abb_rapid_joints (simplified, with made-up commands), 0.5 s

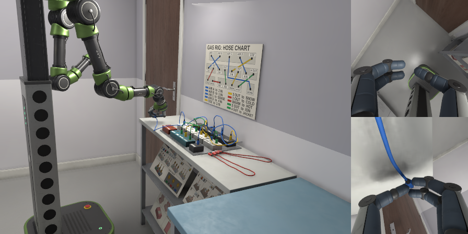R joints -12 12 77 8 -52 -126, 590 -12 884, 1 64 -77, -85 42 34, 0, tips 0 -9 129, 12 12 132, -12 4 129. L joints 26 -14 141 27 -110 100, 359 342 1057, 11 33 -94, 48 -84 -24, 16, tips 0 17 130, 12 -16 131, -12 -16 130. Torso joints 743. Base. Camera -299 -1572 1334, 54 80 -24, 83 -55 3
T_ROB_R: MoveAbsJ [-12.0,11.8,76.8,7.6,-52.4,-126.0], v10, fine, tool0;
T_ROB_R: g_MoveTo 0.0;
T_ROB_R: Set_thumb [0.0,-8.7,128.8];
T_ROB_R: Set_index [11.5,12.3,131.5];
T_ROB_R: Set_middle [-11.5,4.4,128.6];
T_ROB_L: MoveAbsJ [25.9,-14.1,140.5,27.2,-109.5,100.2], v10, fine, tool0;
T_ROB_L: g_MoveTo 16.1;
T_ROB_L: Set_thumb [0.0,17.1,129.8];
T_ROB_L: Set_index [11.5,-16.0,130.7];
T_ROB_L: Set_middle [-11.5,-16.1,130.5];
Set_torso [742.9];
Set_base [0.0,0.0,0.0];

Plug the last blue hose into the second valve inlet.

T_ROB_R: MoveAbsJ [-1.7,7.7,89.5,29.0,-59.4,-133.7], v200, fine, tool0;
T_ROB_R: Set_thumb [0.0,-5.2,127.3];
T_ROB_R: Set_index [11.5,3.8,126.0];
T_ROB_R: Set_middle [-11.5,3.4,128.6];
T_ROB_L: Set_thumb [0.0,17.6,130.0];
T_ROB_L: Set_index [11.5,-15.5,131.1];
T_ROB_L: Set_middle [-11.5,-15.3,130.9];
Set_base [0.1,0.0,0.0];
